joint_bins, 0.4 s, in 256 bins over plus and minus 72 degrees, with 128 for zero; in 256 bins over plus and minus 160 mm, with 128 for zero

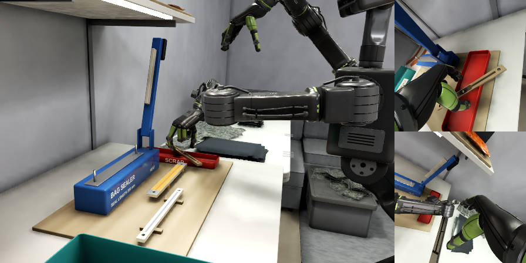R joints 138 5 -84 81 -82 98 -102, 423 68 405, 0 0 -100, 100 0 0, 96, tips 15 -12 123, 21 106 124, 4 106 125, -13 107 122, -28 104 102. L joints 85 24 -85 88 50 -110 115, 577 157 65, 1 0 -100, -53 -85 -1, 59, tips 15 -9 124, 24 -82 125, 6 -85 125, -10 -40 66, -21 -39 59. Torso joints 325. Base. Camera 39 1050 385, 46 -85 -25, -87 -48 4

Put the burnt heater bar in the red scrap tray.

128 128 128 128 128 128 128 255 128 128 128 128 128 128 128 128 128 128 128 128 128 128 128 127 128 128 128 127 128 128 119 128 124 128 128 133 128 129 133 128 128 128 128 128 128 128 128 128 128 128
